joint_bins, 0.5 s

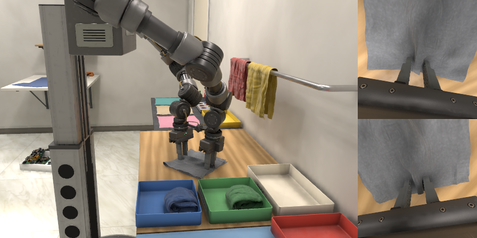R joints 61 -3 -122 58 -49 -6 17, 444 -36 15, -6 5 -100, 66 75 0, 25. L joints 46 12 -102 86 -57 -44 112, 336 59 15, 7 -6 -100, -67 -75 0, 24. Torso joints 941. Base. Camera 300 -1165 537, 1 96 -28, 100 -1 1

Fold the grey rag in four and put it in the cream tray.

128 128 128 129 128 127 128 36 128 128 128 128 129 128 128 39 128 128 128 128
